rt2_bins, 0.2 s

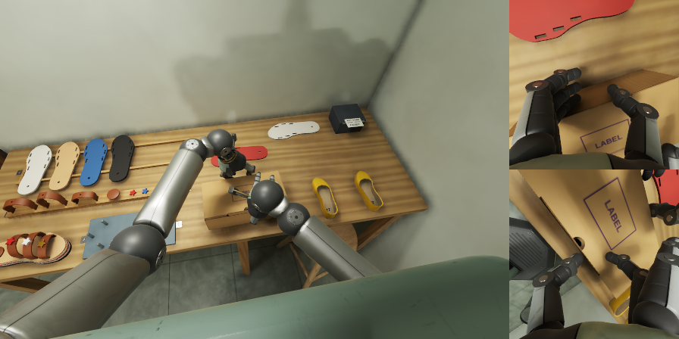R 460 -79 911, 35 4 -93, 85 -43 31, 34, tips 0 -26 145, 23 99 132, 0 25 146, -23 102 130. L 613 -45 883, 16 -23 -96, -32 -93 17, 39, tips 0 30 145, 23 -28 146, 0 -28 146, -23 -28 146. Base. Head -10 56. Camera 125 -13 1630, 55 -10 -83, -17 -99 0

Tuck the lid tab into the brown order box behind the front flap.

0 127 128 125 128 128 128 181 128 128 128 128 128 128 128 128 128 128 128 128 128 128 128 128 128 128 174 128 128 128 128 128 128 128 128 128 128 128 128 128 128 128 128 128
